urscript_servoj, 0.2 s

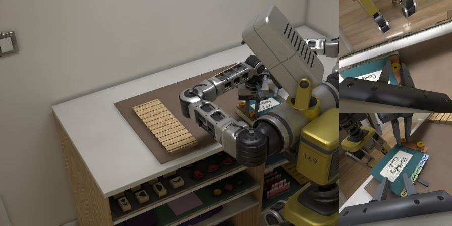R joints 88 67 -98 91 -40 90 -103, 363 -255 55, -42 67 -61, 85 53 0, 37. L joints 88 -4 -84 94 88 -97 54, 327 -106 58, 0 0 -100, 69 72 0, 24. Torso joints 309. Base. Camera -652 1076 1172, 63 -50 -59, -65 -76 -5
servoj([1.5297, 1.1756, -1.7121, 1.5860, -0.6939, 1.5752, -1.8022]) # right
rq_move(170) # right
servoj([1.5330, -0.0744, -1.4609, 1.6346, 1.5378, -1.6848, 0.9386]) # left
rq_move(201) # left
set_torso([0.309])
set_base([0.000, 0.000, 0.0000])

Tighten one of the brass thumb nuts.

servoj([1.5277, 1.1756, -1.7151, 1.5882, -0.7009, 1.5695, -1.8004]) # right
servoj([1.5301, -0.0776, -1.4574, 1.6291, 1.5358, -1.6871, 0.4299]) # left
rq_move(219) # left
set_base([0.000, 0.000, -0.0001])
